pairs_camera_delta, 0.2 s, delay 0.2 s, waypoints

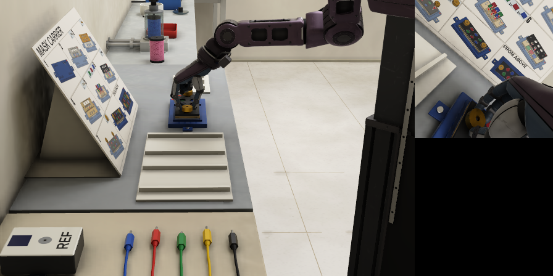R -49 -80 1429, -1 92 38, -100 -2 2, 15, tips 12 25 104, 21 55 105, 4 50 104, -9 36 47, -18 35 43. Base. Camera 522, 1 -92 -38

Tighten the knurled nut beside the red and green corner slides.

position x=+0 y=+0 z=-1 rotation rx=-0.2 ry=+0.0 rz=-0.1 grip=-14 thumb thumb_x=+10 thumb_y=+33 thumb_z=-17 index index_x=-4 index_y=-21 index_z=-9 middle middle_x=+0 middle_y=-9 middle_z=-4 ring ring_x=+0 ring_y=+0 ring_z=+0 little little_x=+1 little_y=-1 little_z=+0 | base forward=+0 left=+0 turn_left=+0.1
